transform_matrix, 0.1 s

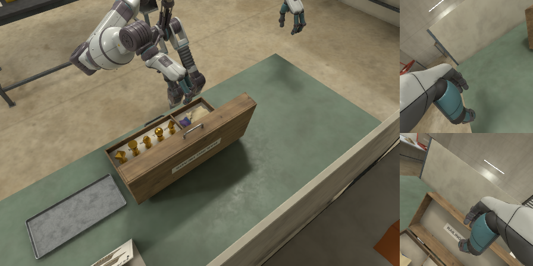R 796 -433 371, 20 5 -98, 95 25 20, 44, tips 22 25 153, 30 90 155, 6 90 154. L 660 296 302, 0 0 -100, -100 -1 0, 60, tips 21 -18 153, 30 -98 155, 6 -99 155. Base. Camera 1421 -769 1056, -51 33 -79, 58 81 -4
right matrix: -0.251 0.948 0.198 0.796 0.968 0.246 0.050 -0.433 -0.001 0.204 -0.979 0.371; gripper: 0.044; thumb: 0.022 0.025 0.153; index: 0.030 0.090 0.155; middle: 0.006 0.090 0.154
left matrix: 0.006 -1.000 0.000 0.660 -1.000 -0.006 -0.004 0.296 0.004 0.000 -1.000 0.302; gripper: 0.060; thumb: 0.021 -0.018 0.153; index: 0.030 -0.098 0.155; middle: 0.006 -0.099 0.155
base: 0.000 0.000 0.000

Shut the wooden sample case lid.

right matrix: -0.140 0.968 0.208 0.843 0.990 0.138 0.021 -0.448 -0.008 0.209 -0.978 0.378; gripper: 0.045; index: 0.030 0.090 0.154
left matrix: 0.006 -1.000 -0.003 0.661 -1.000 -0.006 -0.007 0.297 0.007 0.003 -1.000 0.302; index: 0.030 -0.097 0.155; middle: 0.006 -0.099 0.154
